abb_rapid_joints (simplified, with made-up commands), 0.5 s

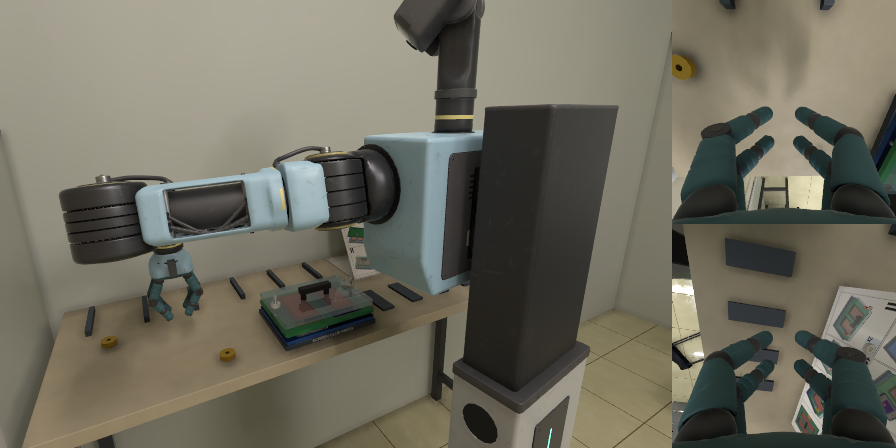R joints 84 60 -89 131 -95 89 -112, 358 -181 923, 0 0 -100, 100 5 0, 22, tips 18 -19 131, 19 19 131, -19 19 131, -19 -19 131. L joints 79 77 -89 103 -94 81 -71, 438 389 880, -1 -1 -100, -13 -99 1, 22, tips 19 19 131, 19 -20 131, -19 -19 131, -19 19 131. Torso joints 682. Base. Camera -348 529 1267, 78 -56 -27, -59 -81 -1
T_ROB_R: MoveAbsJ [83.8,60.3,-89.1,131.3,-95.5,88.6,-111.7], v10, fine, tool0;
T_ROB_R: g_MoveTo 22.2;
T_ROB_R: Set_thumb [18.3,-19.2,131.1];
T_ROB_R: Set_index [18.6,19.2,131.2];
T_ROB_R: Set_middle [-18.6,19.1,131.2];
T_ROB_R: Set_ring [-18.6,-19.2,131.2];
T_ROB_L: MoveAbsJ [78.7,77.2,-89.2,102.9,-94.0,80.7,-71.5], v10, fine, tool0;
T_ROB_L: g_MoveTo 22.4;
T_ROB_L: Set_thumb [18.5,19.1,131.2];
T_ROB_L: Set_index [18.6,-19.5,131.0];
T_ROB_L: Set_middle [-18.6,-18.9,130.9];
T_ROB_L: Set_ring [-18.6,18.8,130.8];
Set_torso [682.2];
Set_base [0.0,0.0,0.0];

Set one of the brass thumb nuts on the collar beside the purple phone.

T_ROB_R: g_MoveTo 22.1;
T_ROB_R: Set_thumb [18.3,-19.1,131.7];
T_ROB_R: Set_index [18.6,19.4,131.5];
T_ROB_R: Set_middle [-18.6,19.1,131.5];
T_ROB_R: Set_ring [-18.6,-19.2,131.5];
T_ROB_L: MoveAbsJ [78.0,66.4,-91.1,67.3,-89.7,76.9,-96.5], v300, fine, tool0;
T_ROB_L: Set_thumb [18.5,19.0,131.2];
T_ROB_L: Set_index [18.6,-19.5,131.1];
T_ROB_L: Set_middle [-18.6,-19.2,131.0];
T_ROB_L: Set_ring [-18.6,19.1,130.9];
Set_base [0.0,0.2,0.0];
